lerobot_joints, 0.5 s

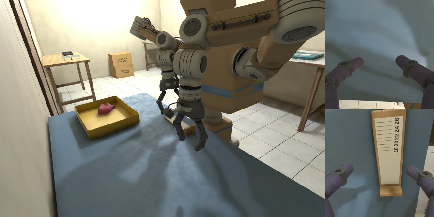R joints 122 -5 -98 112 -59 15 37, 271 30 78, 2 20 -98, -100 8 0, 77, tips 0 -47 146, 0 47 147. L joints 139 41 -128 109 -74 30 -107, 380 328 122, 0 -1 -100, 20 -98 1, 46, tips 0 31 146, 0 -31 146. Torso joints 384. Base. Camera 639 695 450, -39 -81 -43, -89 45 -5
{"right_j1.pos": 122.0, "right_j2.pos": -4.8, "right_j3.pos": -98.5, "right_j4.pos": 112.0, "right_j5.pos": -59.2, "right_j6.pos": 15.2, "right_j7.pos": 36.8, "right_grip.pos": 61, "right_thumb_x.pos": 0.0, "right_thumb_y.pos": -47.3, "right_thumb_z.pos": 146.2, "right_index_x.pos": 0.0, "right_index_y.pos": 46.6, "right_index_z.pos": 146.7, "left_j1.pos": 139.4, "left_j2.pos": 41.0, "left_j3.pos": -127.9, "left_j4.pos": 109.4, "left_j5.pos": -74.1, "left_j6.pos": 29.6, "left_j7.pos": -107.3, "left_grip.pos": 36, "left_thumb_x.pos": 0.0, "left_thumb_y.pos": 31.5, "left_thumb_z.pos": 146.1, "left_index_x.pos": 0.0, "left_index_y.pos": -30.9, "left_index_z.pos": 146.4, "t1.pos": 384.3, "forward.pos": 0.0, "left.pos": 0.0, "turn_left.pos": 0.0}

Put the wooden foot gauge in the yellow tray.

{"right_j1.pos": 122.7, "right_j2.pos": -9.9, "right_j3.pos": -98.4, "right_j4.pos": 109.3, "right_j5.pos": -56.5, "right_j6.pos": 16.1, "right_j7.pos": 33.3, "right_grip.pos": 62, "right_thumb_x.pos": 0.0, "right_thumb_y.pos": -47.5, "right_thumb_z.pos": 146.2, "right_index_x.pos": 0.0, "right_index_y.pos": 46.8, "right_index_z.pos": 146.7, "left_j1.pos": 139.9, "left_j2.pos": 41.6, "left_j3.pos": -128.5, "left_j4.pos": 108.9, "left_j5.pos": -74.6, "left_j6.pos": 29.6, "left_j7.pos": -108.7, "left_grip.pos": 36, "left_thumb_x.pos": 0.0, "left_thumb_y.pos": 31.4, "left_thumb_z.pos": 146.1, "left_index_x.pos": 0.0, "left_index_y.pos": -30.8, "left_index_z.pos": 146.3, "t1.pos": 383.7, "forward.pos": 0.0, "left.pos": 0.2, "turn_left.pos": 0.0}
